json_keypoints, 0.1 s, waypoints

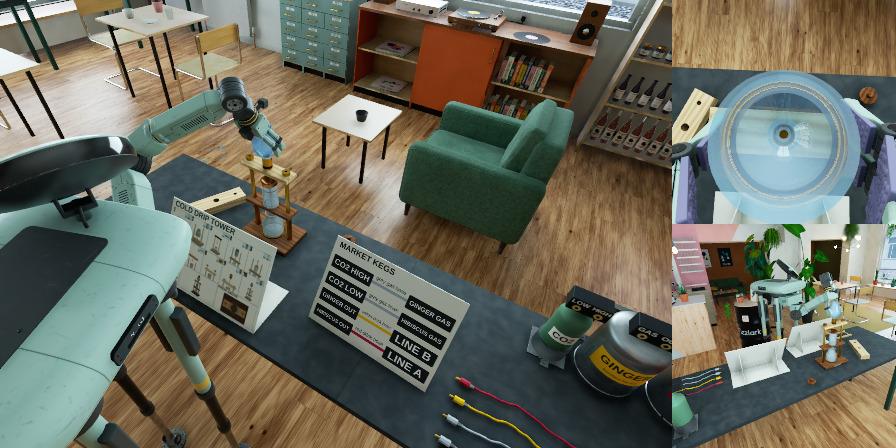R 721 -166 413, 46 -15 -87, -32 -95 0, 89. Base. Camera -272 -540 1073, 71 9 -69, 18 -98 5
{"arm": {"points": [665.8, -147.4, 517.6, 738.2, -114.3, 412.6, 703.9, -217.4, 412.6]}, "base": [0.0, 0.0, 0.000]}

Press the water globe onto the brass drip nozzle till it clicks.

{"arm": {"points": [666.0, -147.4, 517.6, 736.3, -118.5, 412.3, 705.3, -212.8, 412.5]}, "base": [0.0, 0.1, 0.000]}
